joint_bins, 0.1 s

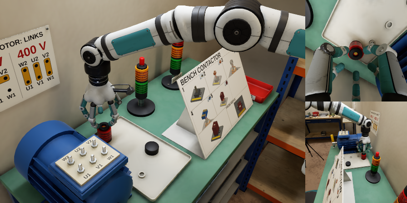R joints -17 77 40 0 63 -56, 759 219 108, 0 0 -100, 28 96 0, 62, tips 0 -39 147, 37 -12 147, 23 31 146, -23 31 147, -37 -12 146. Torso joints 807. Camera 191 695 737, 48 -64 -61, -78 -62 4

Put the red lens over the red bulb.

128 128 129 128 128 128 99 128 128 128 128 128 128 128 128 128 128 128 128 128 128 128 128
